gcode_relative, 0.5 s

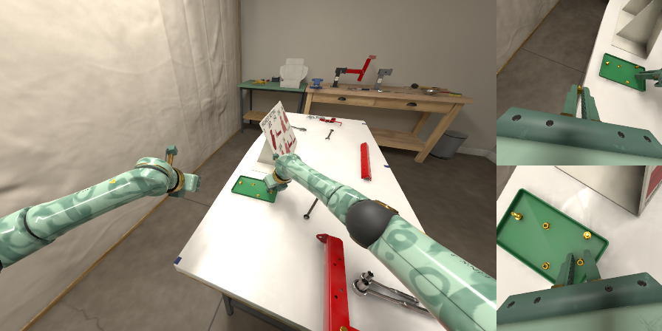R 725 -102 20, 39 17 -90, 42 -91 1, 19. L 614 188 148, 70 -15 -70, -20 -98 1, 10. Base. Head 0 35. Camera 179 0 531, 82 0 -57, 0 -100 0

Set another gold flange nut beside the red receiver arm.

T1 G91 G1 X-1.6 Y-0.7 Z1.6 A0.0 B0.5 C0.0 S18.9
T2 G91 G1 X0.0 Y0.0 Z0.0 A0.0 B0.0 C0.0 S0.3
